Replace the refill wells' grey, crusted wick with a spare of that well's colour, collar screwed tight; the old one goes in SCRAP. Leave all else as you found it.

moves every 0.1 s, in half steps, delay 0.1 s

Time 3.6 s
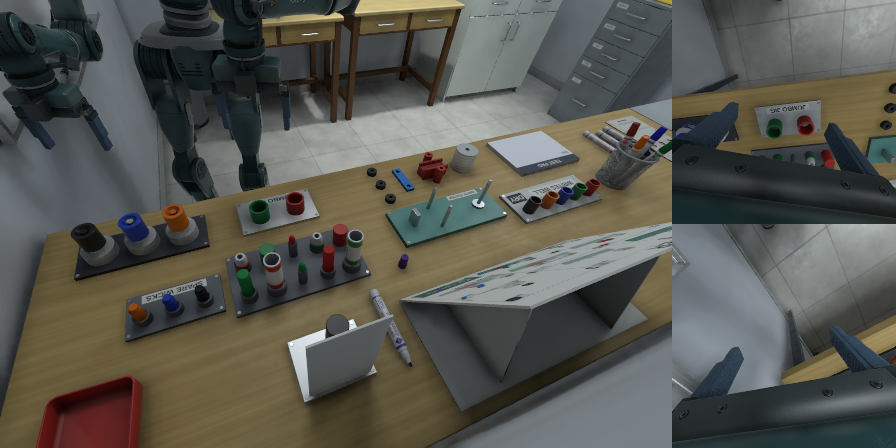C548 R366605393500600499600500502110e345577461 L463590394500600500600500501110e506541456

hold
B501501502
B505505506
B511510512
B516515518
B520519523
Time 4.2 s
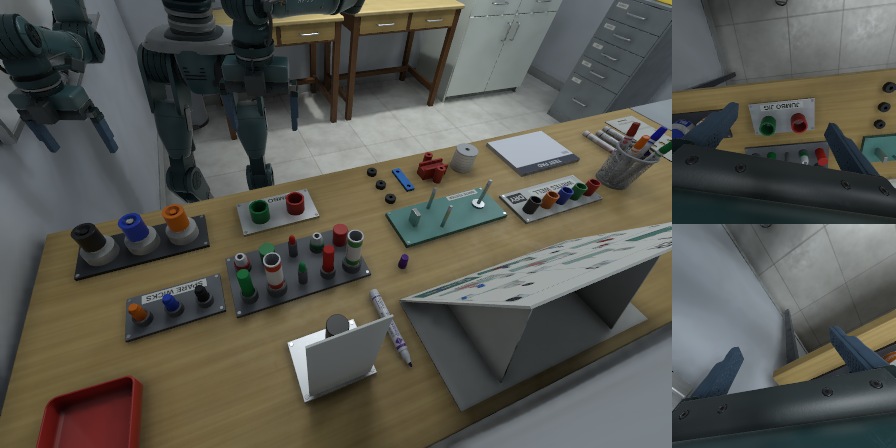C548 R372605389500600499600500505110e349577458 L468589393500600500600500503110e509541456

B524523528
B529527533
B532531538
B534534541
B536536543
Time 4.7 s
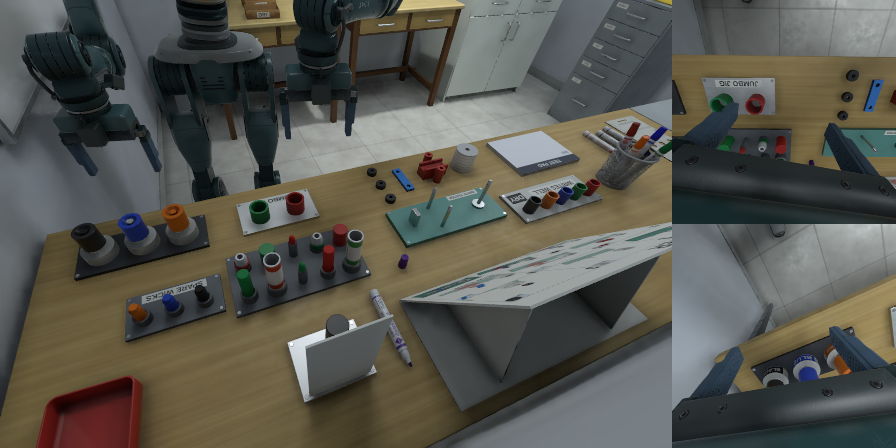C548 R403605373500600499599500517110e369577439 L498590388500600500599500516110e529541456

B538537545
B539538546
B539538546
B538538546
B537537545
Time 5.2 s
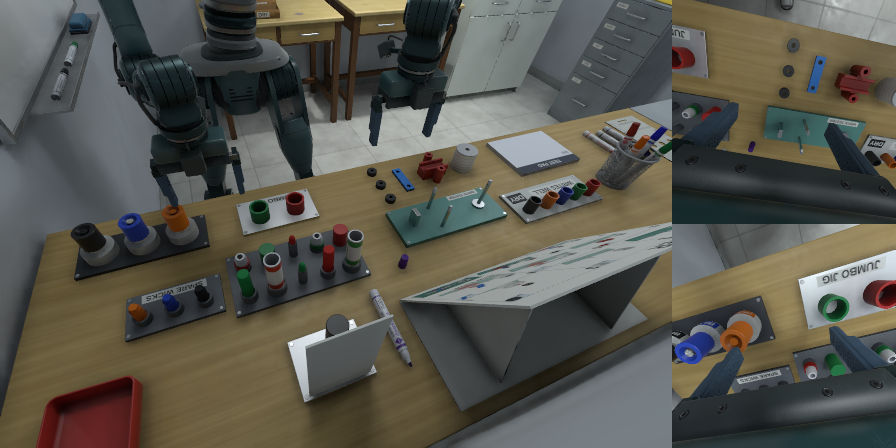C548 R444605358500600499595500532110e404577417 L536590388500600500595500531110e559541460

B536535542
B534533540
B531530537
B528527533
B524522527
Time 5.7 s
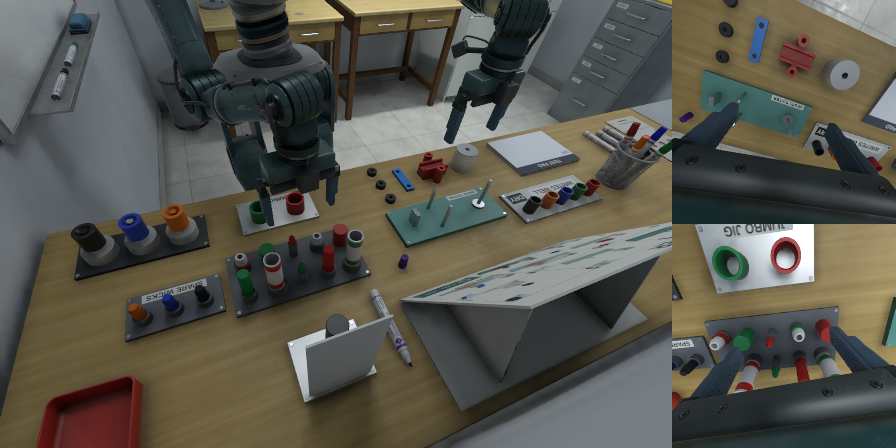C548 R492605349500600500588500548110e439577401 L577590395499600500588501547110e585541469

B519518522
B514514517
B510509512
B505504506
hold
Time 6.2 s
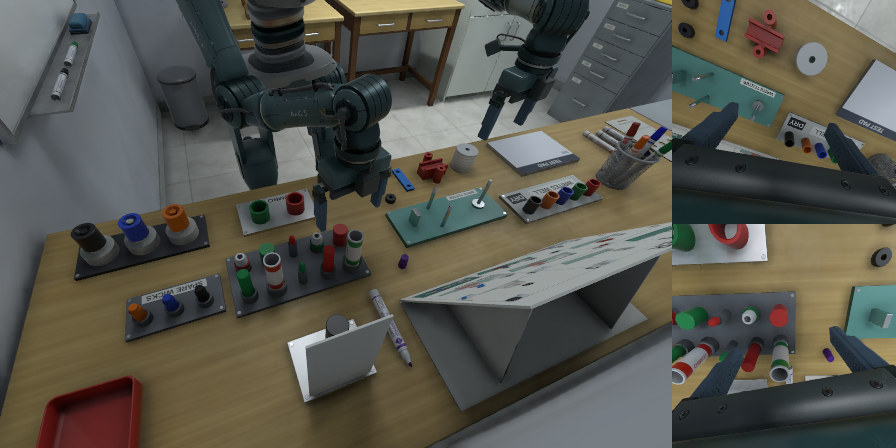C548 R511605348500600499584500554110e458577396 L593590399499600500585501553110e598541475

hold
hold
hold
R472494496500508500500e437500453
R437488496500518500496e387496424
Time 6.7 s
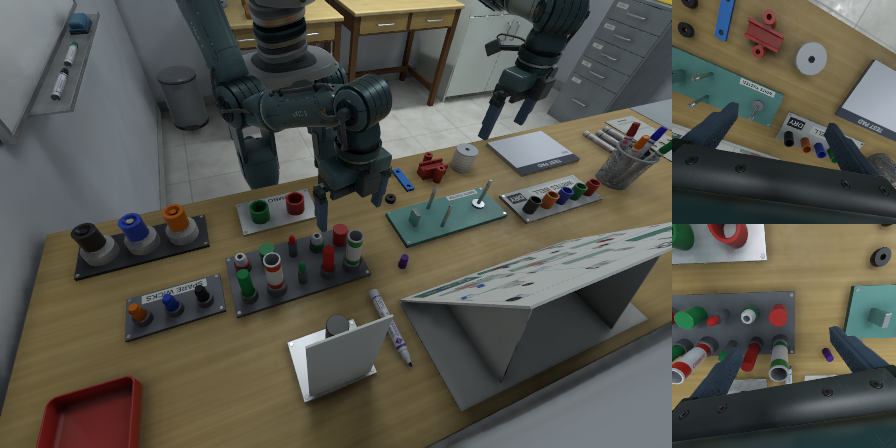C548 R511605348501600500585500553110e458577396 L593590399499600500585500553110e598541475

R410486498500524500500e371490432
R400484501501528498497e376486454
R398484501503532500500e384486473
R397486498502534501497e395486489
R394490496502540501500e391478496
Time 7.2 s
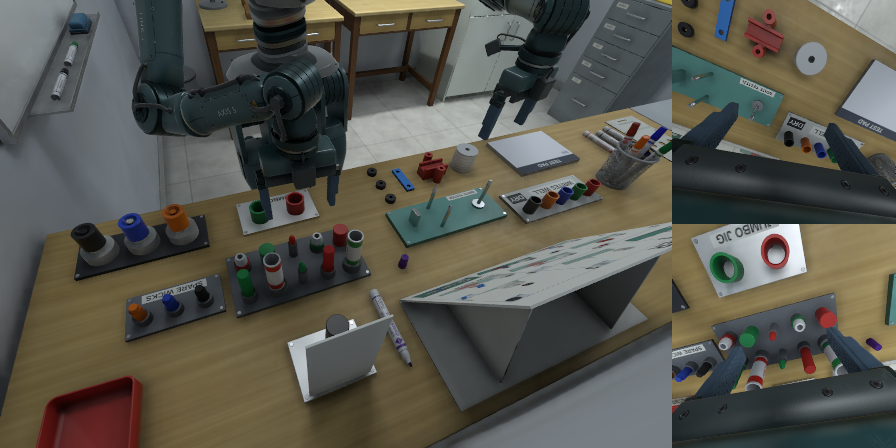C548 R486600348501600499595500530101e426575381 L593590400499600500585500553110e598541475

R393494497502546501497e386466497
R394496499502548501500e382454499
R397498498500548500497e381440503
R397498498500548500500e384426508
R396496497502548501497e396430523
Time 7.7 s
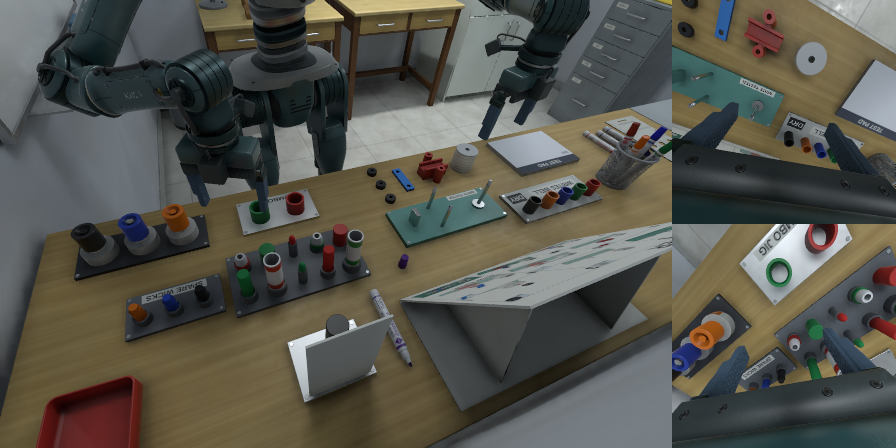C548 R460599347500600499600500492095e395564381 L593590399499600500585500553110e598541475

R396496497502550501500
R397498498500548500497
R400498498500546500500
R406498497502544501500e454478558
R427498499500534503500
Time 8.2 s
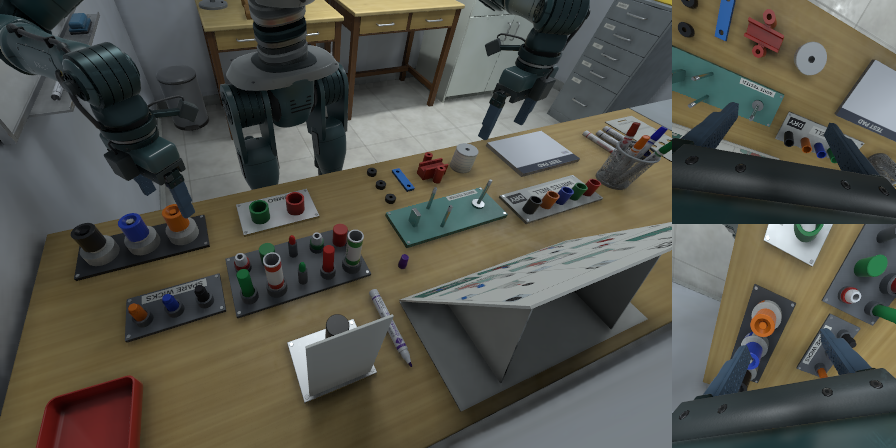C548 R432598347501600500586499448089e371548392 L593590399499600500585500553110e598541475

R452500500500522503500
R477500500
hold
hold
R500502500500500500500
R497502500500504500494
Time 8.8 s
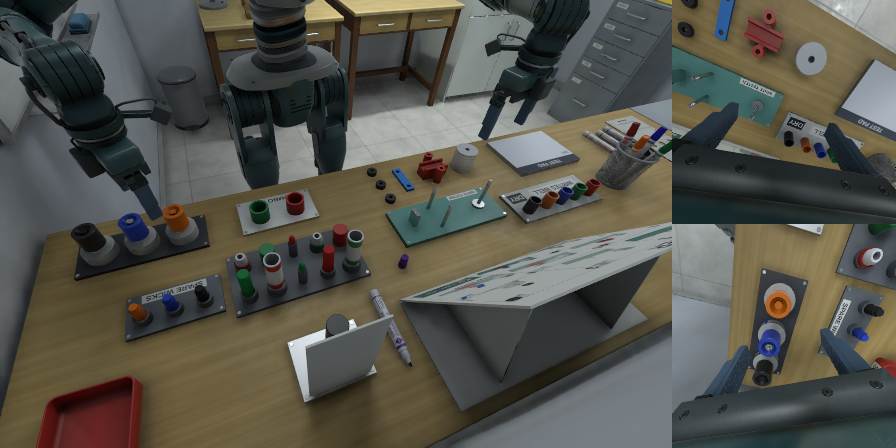C548 R420598347500600500575500434089e367548400 L593590399500600500585500553110e598541475

R490508500500526500500
R482514501500550500488
R474520500500570500500
R469522501499584502492
R467524500499590502500e516536535
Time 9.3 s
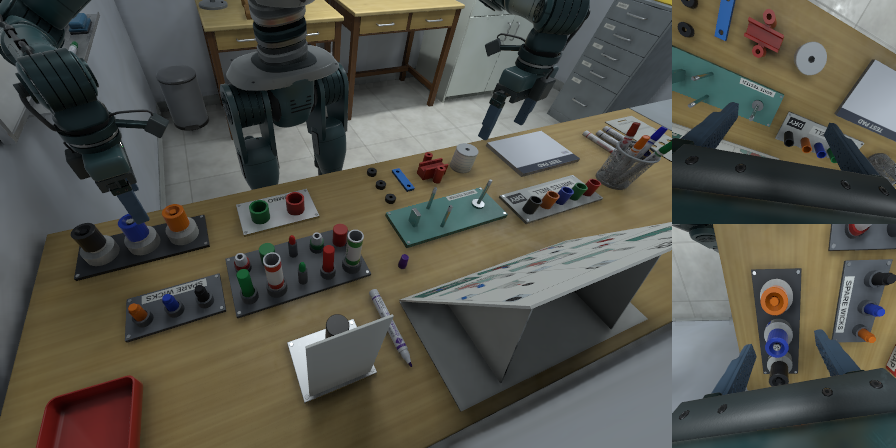C548 R417601347500600500548500413075e369552405 L593590399500600500585500553110e598541475

R469524501500584500497e517532531
R476518501500566500500
R483512499499544502500
R493506499499522502500
hold
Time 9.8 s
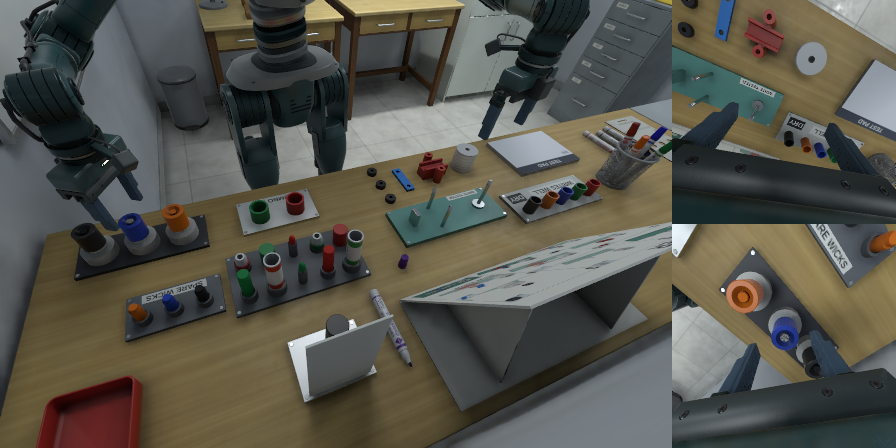C548 R409606347500600500483500402064e373561413 L593590399500600500585500553110e598541475

R500500500
hold
R500502500500500500485
R498516499
R498532499502500501500
R500538500
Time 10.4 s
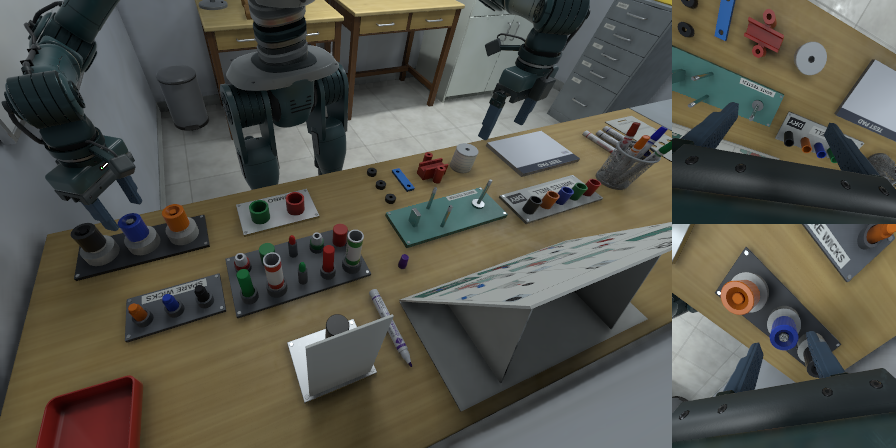C548 R409608347500600500480500402052e373561413 L593590399500600500585500553110e598541475

R502538501
R500536500
R500530500
R500518500
hold
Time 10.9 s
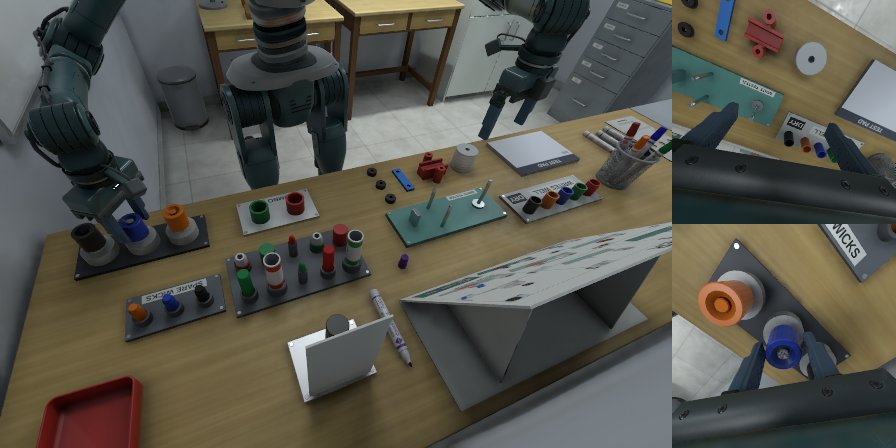C548 R409618347499600501480500402049e375564414 L593590399500600500585500553110e598541475

hold
R500500500500500500460
R500500500500500500460
R500500500500500500460
R500500500498500499461
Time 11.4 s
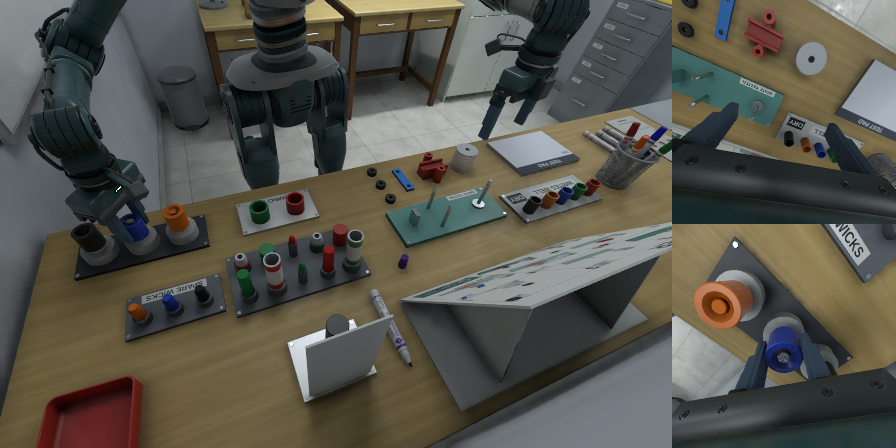C548 R409619347499600500480500402039e375564414 L593590400500600500585500553110e598541475

R500500500500492500500
R500500500500454500500
R500498500501412498500e464456477
R500498500501392498500
R500498500501388498500
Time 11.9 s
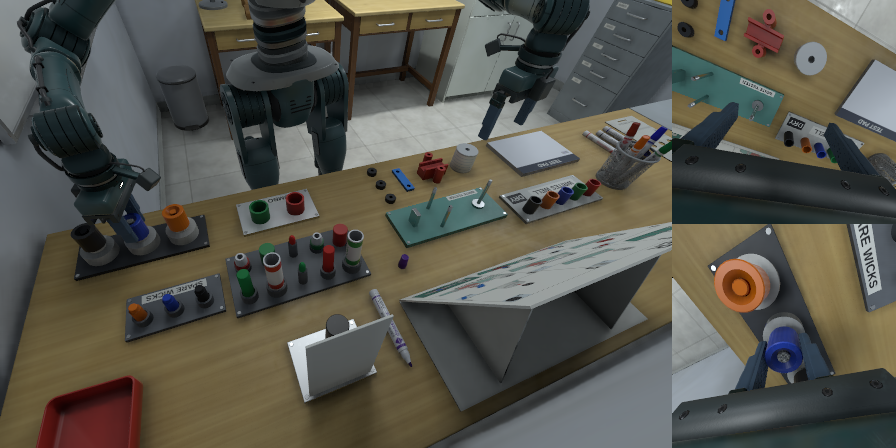C548 R409618347499600500513500401038e372559412 L593590400500600500585500553110e598541475

R498498499501388498500
R498498499501390498500
R498498499503390500500
R498498499503390500500e483446466
R498498499501390498500
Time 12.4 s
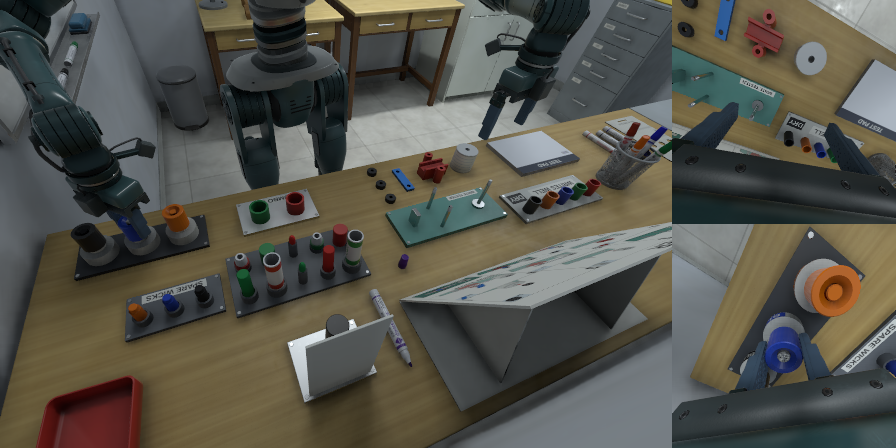C548 R409618347500600500596500472038e364546405 L593590399500600500585500553110e598541475

R498498499500390500500
R498498499500390500500
R498498499502390501500
R498498499502390501500
R498498499501390498500
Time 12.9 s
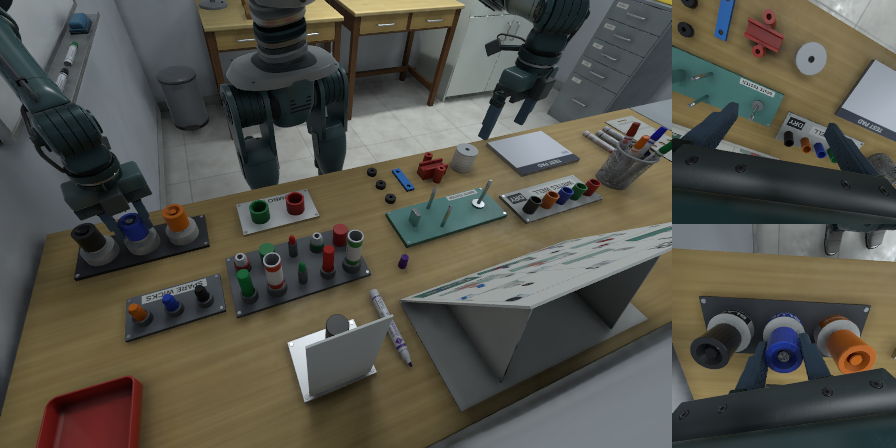C548 R409618347500600499572501569038e362533397 L593590400500600500585500553110e598541475

R498498499501390498500
R498498499502390501500
R498498499502390501500e501484488
R498498499503390500500e498494499
R498498499503390500500e500500500
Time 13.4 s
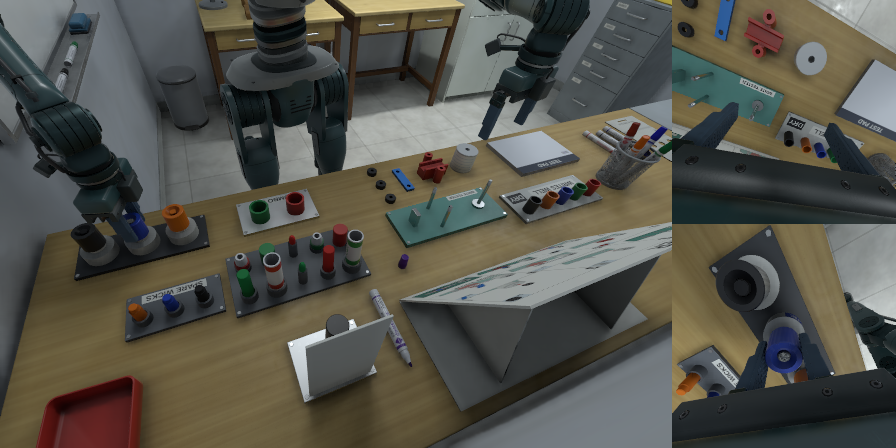C548 R409618347500600499477501597038e362525392 L593590399500600500585500553110e598541475

R497498498502390501500e500494497
R497498498502390501500e500496497
R497498498502396501500
R497498498502434501500
hold
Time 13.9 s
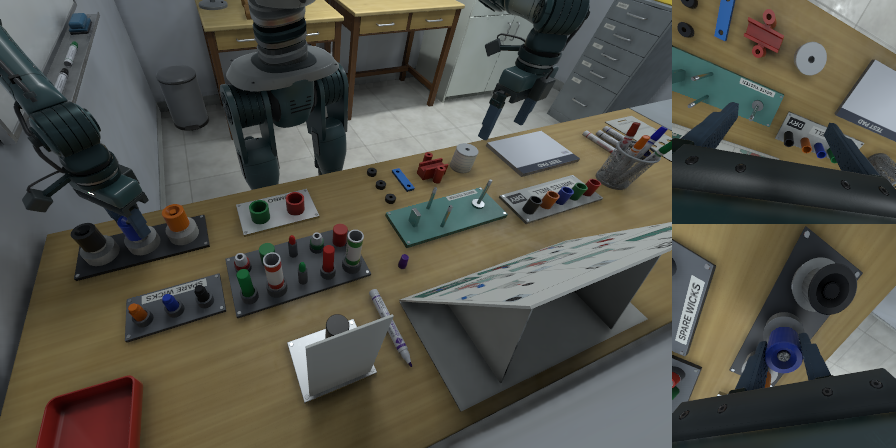C548 R409618347501600500406501535038e362524392 L593590400500600500585500553110e598541475

hold
hold
R497498498502500501510
hold
hold
R500500500
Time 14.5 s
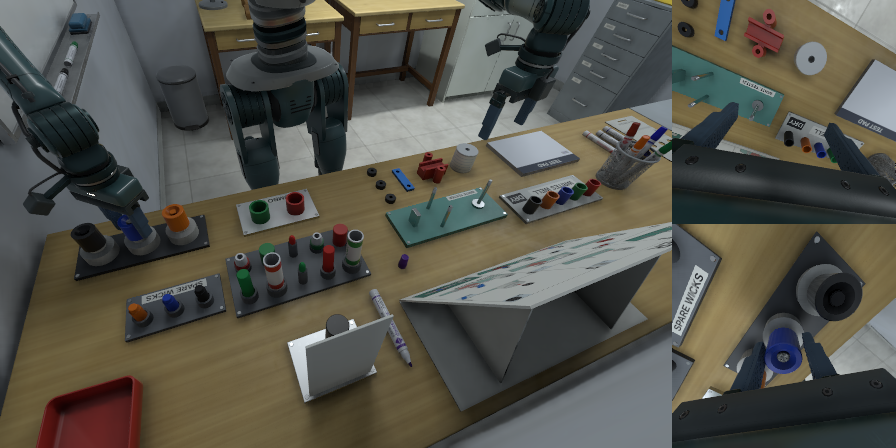C548 R409618347501600500405501531048e362524391 L593590399500600500585500553110e598541475

R500500500499526502500
R500500500499568502500
R500500503500596500500
R500500500500604500500
R500500500500606500500
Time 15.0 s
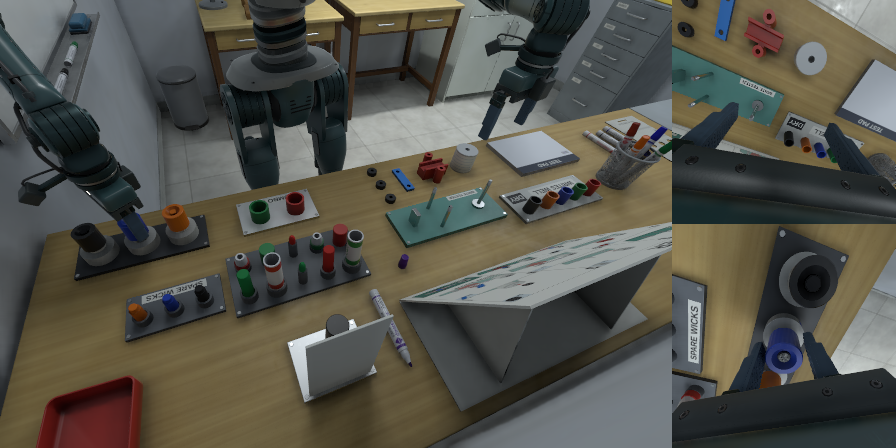C548 R409618347500600500427500568048e362527393 L593590399500600500585500553110e598541475

R500502500499606502500
R500502500499604502500
R500500500500604500500
R500500500500606500500
R500500500499606502500
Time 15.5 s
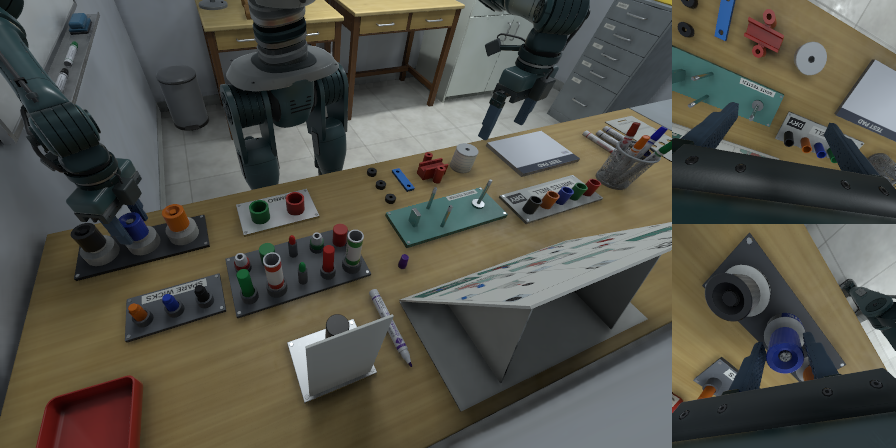C548 R409618347500600500517500599048e362538400 L593590399500600500585500553110e598541475

R500500500499606502500
R500500500500606500500
R502500501500604500500
R500500500499604502500
R500500500499604502500
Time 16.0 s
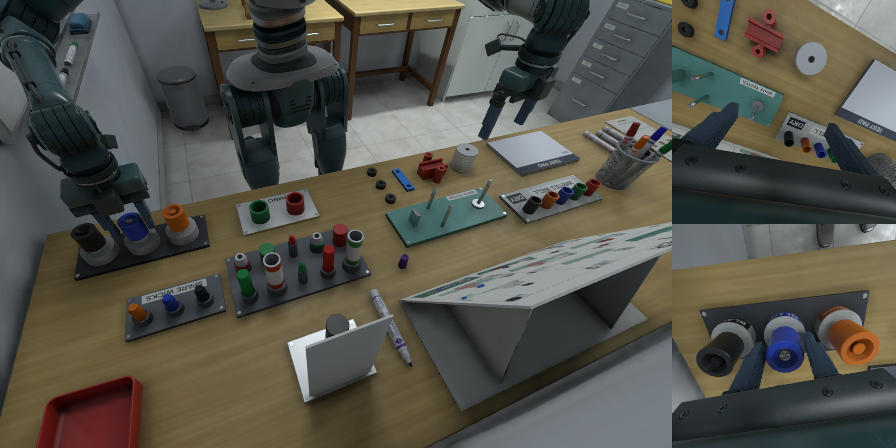C548 R409618347500600500588500547048e366550408 L593590399500600500585500553110e598541475

R500500500500606500500
R500500500500606500500
R500502500500606500500
R502502501499606502500
R500500500500604503500
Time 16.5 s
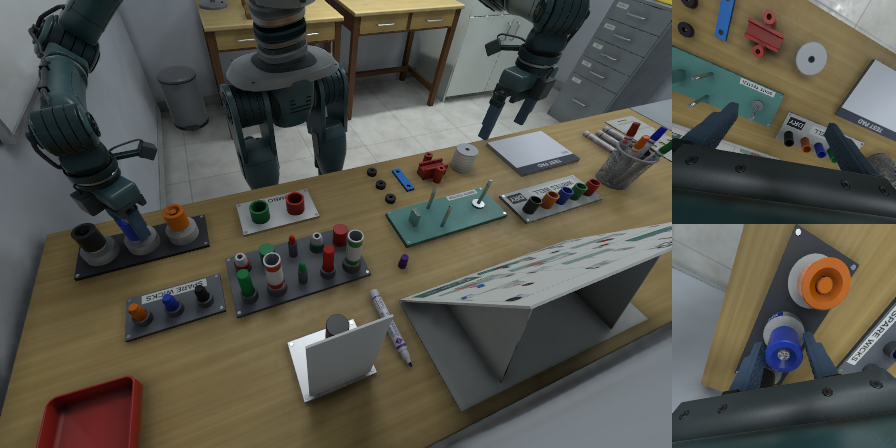C548 R409618347500600500582500443048e375564414 L593590399500600500585500553110e598541475

R500500500500604500500
R500500500500606500500
R500500500499582502500
R500500500499538502500
hold
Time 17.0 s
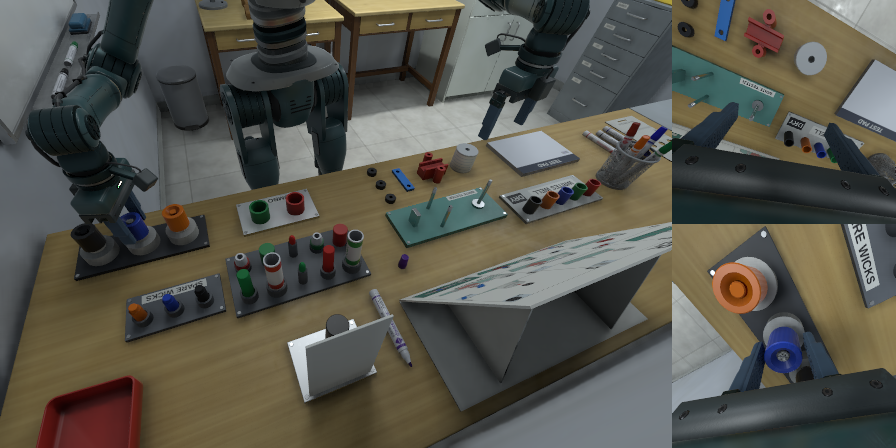C548 R409618347500600500503500400048e389576418 L593590399500600500585500553110e598541475

hold
R501500498500498500460
R500500500500500500460
R500500500500500500460
R500500500500500500461
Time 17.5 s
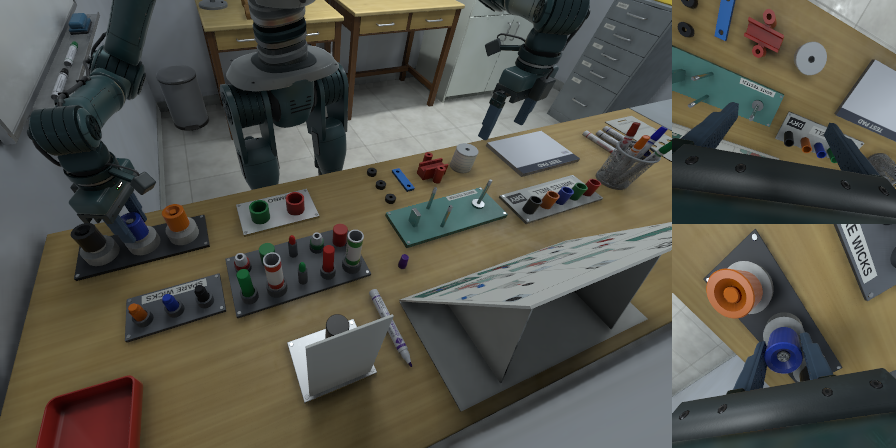C548 R409618347500600500499500400039e389576419 L593590399500600500585500553110e598541475

hold
hold
R500500500500474500500
R498500499500430500500e456466488
R498500499500400500500
R498500499500392500500
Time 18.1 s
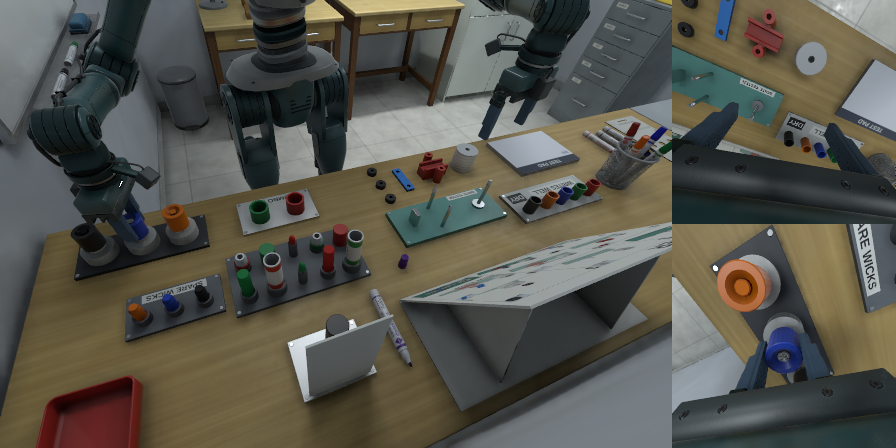C548 R409618347500600500523500403038e385573418 L593590400500600500585500553110e598541475

R498498499501390498500
R498498499501388498500
R498498499502390501500
R498498499502390501500
R498498499503390500500
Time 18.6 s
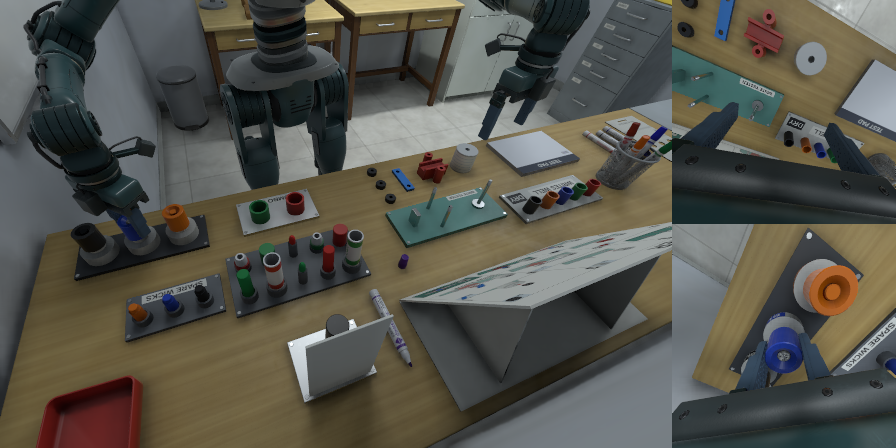C548 R409618347500600499596500471038e372559413 L593590400500600500585500553110e598541475

R498498499503390500500
R498498499500390500500
R498498499500388500500
R498498499502388501500
R498498499500390500500
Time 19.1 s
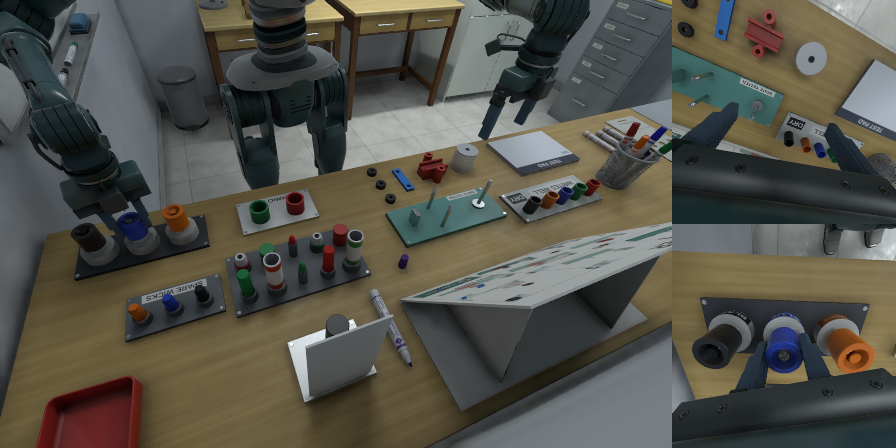C548 R409618347500600499573500568038e364546405 L593590399500600500585500553110e598541475

R498498499501390498500
R498498499503390500500
R498498499502390501500
R498498499500390500500
R498498499503390500500
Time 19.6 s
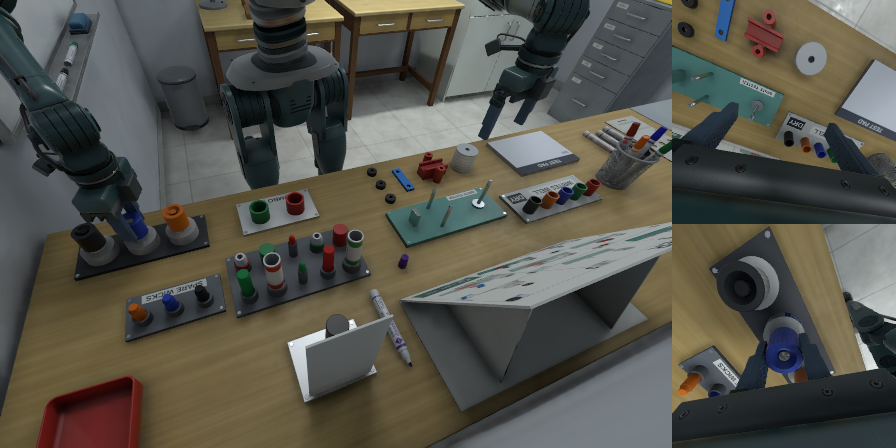C548 R409618347500600499478501598038e362533398 L593590400500600500585500553110e598541475

R498498499502390501500
R498498499500390500500e501478486
R498498499503388500500e501490493
R498498499502414501500
R498498499500460500500
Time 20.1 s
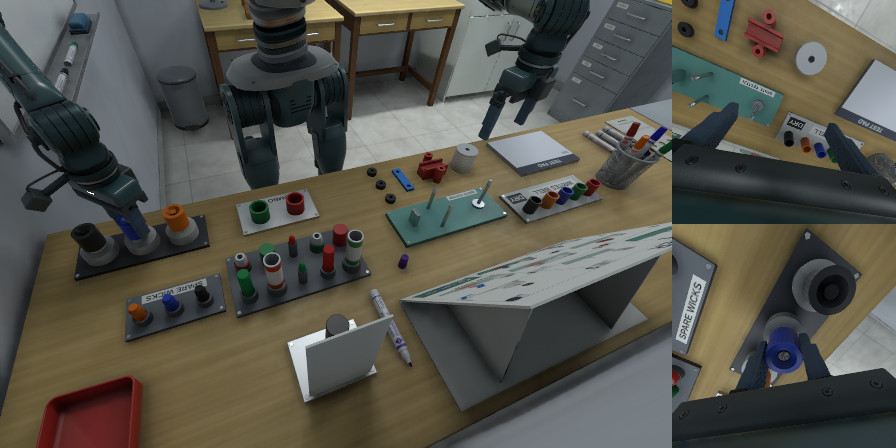C548 R409618347501600500405501530038e362526393 L593590399500600500585500553110e598541475

R498498499500490500500
hold
hold
R498498499500500500511
hold
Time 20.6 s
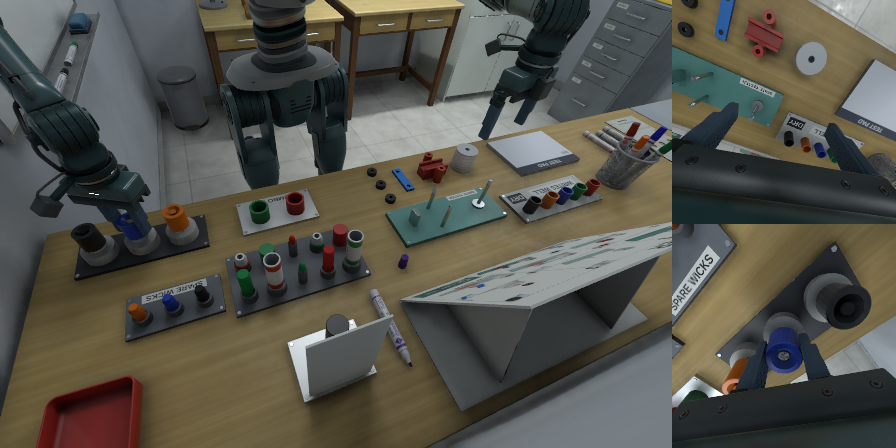C548 R409617347501600500401501512038e362525392 L593590399500600500585500553110e598541475

hold
hold
R500502500500526500500
R500502500500570500500
R500500500499600502500
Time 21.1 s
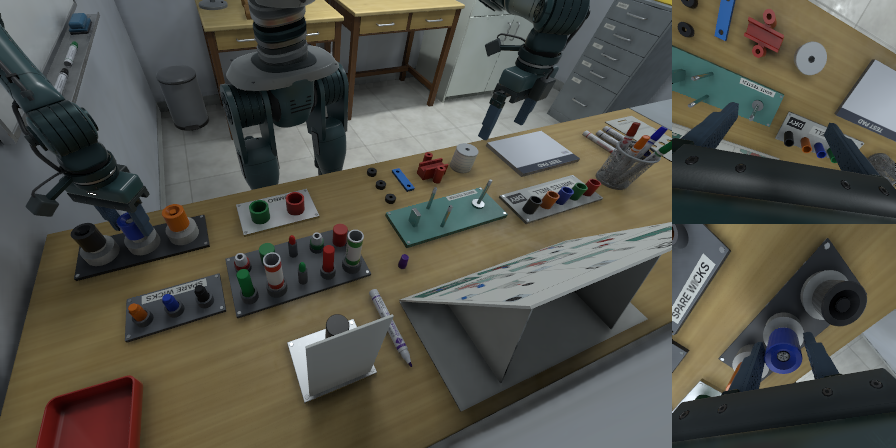C548 R409617347501600500404501526049e362526393 L593590399500600500585500553110e598541475

R500500500500610503500
R500500500500610500500
R500500500500610500500
R499500502499610502500
R500500500499610502500
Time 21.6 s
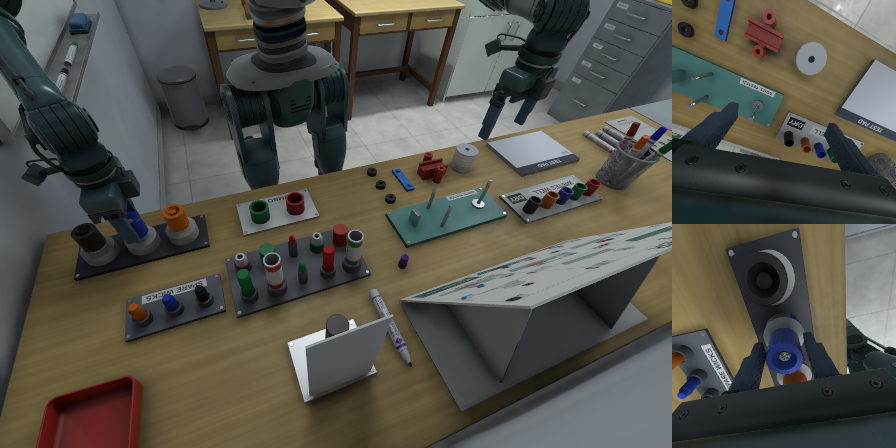C548 R409617347500600500473500596049e362536400 L593590399500600500585500553110e598541475

R501500498500610500500
R500500500500610500500
R500500500499610502500
R502500501499610502500
R502500501500610500500
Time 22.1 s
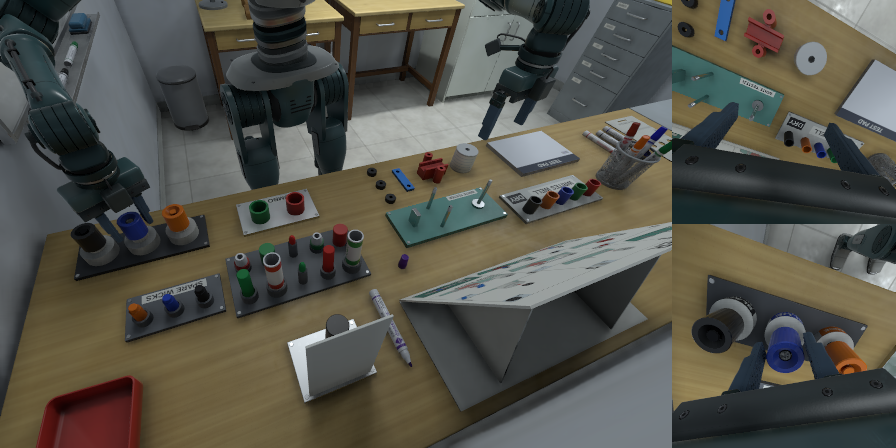C548 R409617346500600499570501572049e365548407 L593590399500600500585500553110e598541475

R500500500500610500500
R500500500499610502500
R500502500499610502500
R500500500500610500500
R500500500500610500500
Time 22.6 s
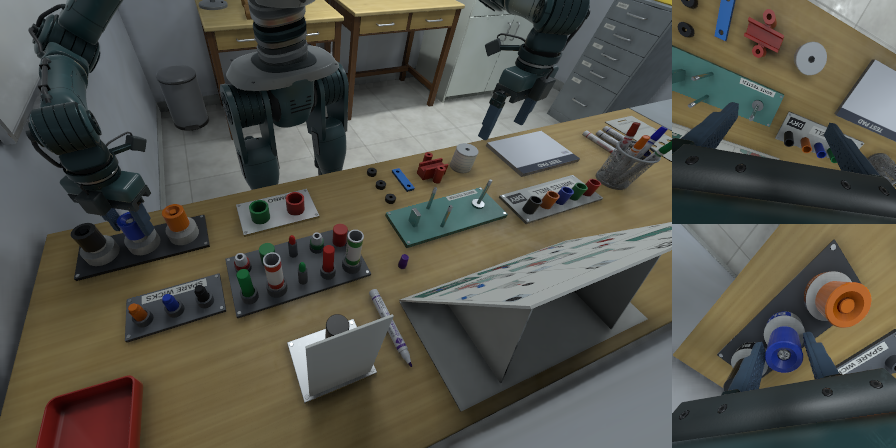C548 R409617347500600500597500476049e374562414 L593590399500600500585500553110e598541475

R500500500500610500500
R500500500499610502500
R500500500500610503500
R503500500500610500500e558538507
R502502501500584500500
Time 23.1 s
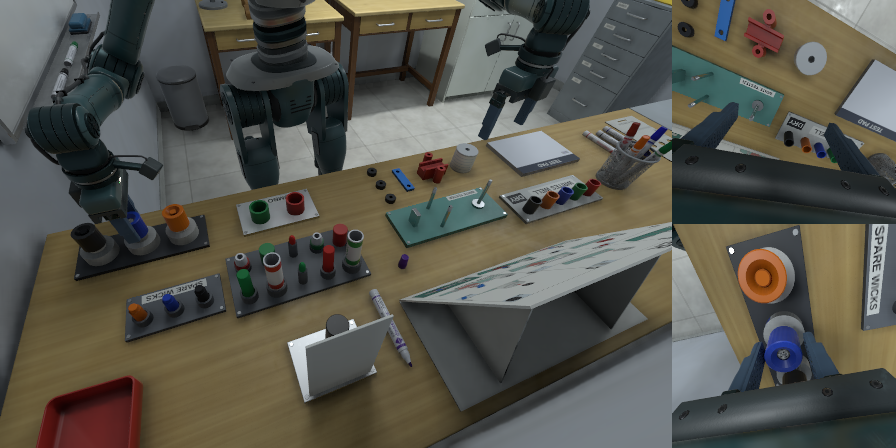C548 R409617347500600500527500404049e389575418 L593590399500600500585500553110e598541475

R500502500499540502500
hold
R500500500500500500500
R500500500500500500460
R500500500500500500460
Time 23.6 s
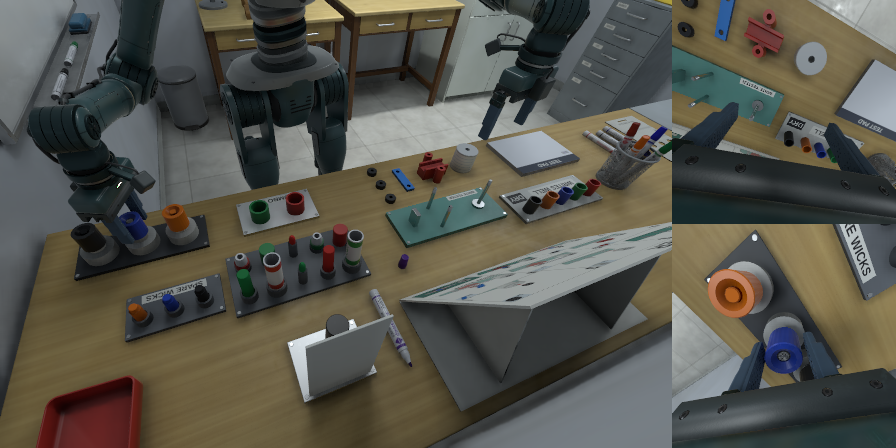C548 R409617347500600500499500400049e395579419 L593590399500600500585500553110e598541475

R500500500500498500460
R500500500500498500462
hold
hold
R500500500500476500500
R500498500500432500500
